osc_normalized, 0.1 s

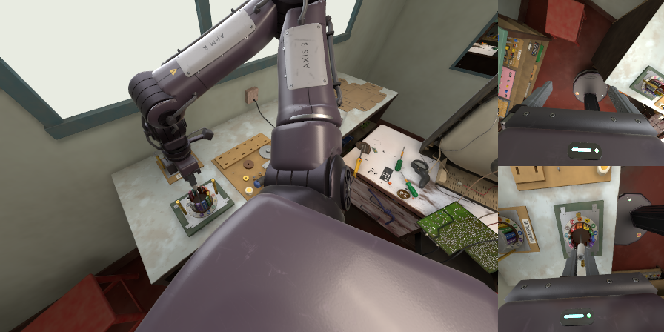R 386 -256 179, 0 1 -100, -92 40 0, 14. L 494 180 336, 0 0 -100, 0 -100 0, 110. Base. Head -63 50. Camera 89 -69 613, 28 -57 -77, -89 -45 0

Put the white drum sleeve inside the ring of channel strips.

[0.000, -0.002, -0.066, 0.000, 0.000, 0.000, 0.86, 0.000, 0.000, 0.000, 0.000, 0.000, 0.000, -1.00, 0.000, 0.000, 0.000, 0.000, 0.000]
